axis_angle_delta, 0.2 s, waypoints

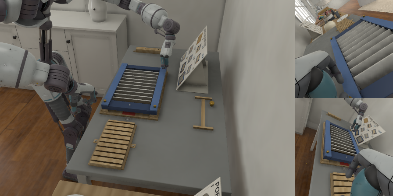R 337 -452 992, 0 0 -100, 47 88 0, 29, tips 24 24 134, 24 93 136, 9 55 93. L 623 172 883, 0 0 -100, 1 100 0, 12, tips 24 -35 134, 26 -81 135, 9 -54 92. Base. Camera 757 -1329 1736, -13 80 -59, 99 16 0

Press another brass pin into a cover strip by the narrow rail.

right position: 0.0 0.0 0.0; gripper: 3.0; thumb: 0.0 0.0 0.0; index: 0.0 0.1 0.0; middle: 0.0 0.0 -0.1
left position: -0.1 -0.1 -1.4; rotation: -0.09 0.99 0.05 0.1; gripper: 0.7; thumb: 0.0 -0.5 -0.1; index: 0.0 0.5 -0.2; middle: 0.0 0.0 -0.2
base: 0.0 0.0 0.0
